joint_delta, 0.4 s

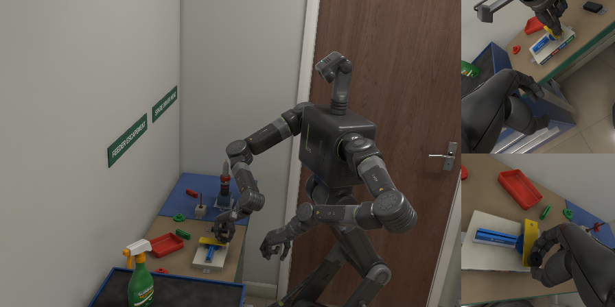R joints 63 1 -96 83 37 -106 132, 425 16 68, 0 0 -100, 66 -75 0, 18, tips 10 30 123, 24 63 125, 6 63 125, -10 41 60, -21 40 55. L joints 70 77 -110 136 23 -41 57, 301 231 110, -1 0 -100, -87 50 0, 31, tips 15 -24 124, 24 -70 126, 7 -70 125, -10 -40 66, -22 -39 59. Torso joints 372. Base. Camera 899 1495 1059, -29 -88 -38, -96 29 5

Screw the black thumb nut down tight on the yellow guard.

R480473537444512453563484t513533485i497485495m499484493r500501497l500501497 L500499500501499499501499t500501500i500499500m500501500r500500499l500500500 B500500500
